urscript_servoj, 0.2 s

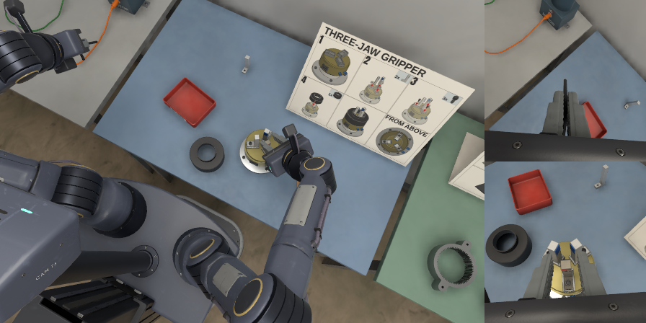R joints 26 0 15 120 32 47 85, 408 -176 1067, 36 61 -71, 86 -50 0, 28. L joints -68 -28 -26 109 -61 87 78, 361 302 1235, 61 21 -77, 59 -76 27, 4. Torso joints 520. Base. Camera 120 -241 1915, 23 12 -96, 46 -89 0
servoj([0.4551, 0.0060, 0.2663, 2.0869, 0.5671, 0.8137, 1.4922]) # right
rq_move(189) # right
servoj([-1.1807, -0.4941, -0.4467, 1.9072, -1.0599, 1.5176, 1.3626]) # left
rq_move(245) # left
set_torso([0.520])
set_base([0.000, 0.000, 0.0000])

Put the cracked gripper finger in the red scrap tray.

servoj([0.4508, 0.0626, 0.2665, 2.1211, 0.5975, 0.7323, 1.4362]) # right
rq_move(255) # left
set_base([0.000, 0.000, -0.0003])
